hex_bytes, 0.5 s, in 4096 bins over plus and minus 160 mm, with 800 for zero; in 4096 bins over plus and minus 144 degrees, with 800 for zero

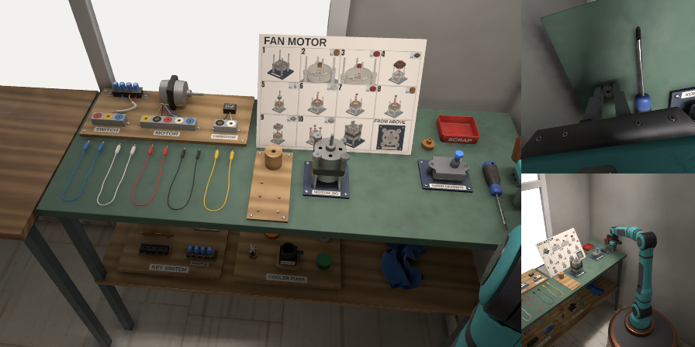R 629 864 673, 0 100 0, -100 0 9, 19. Camera 882, -1 75 67, 100 1 0

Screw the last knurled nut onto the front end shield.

7AB9E24EB7FF80175CFFF
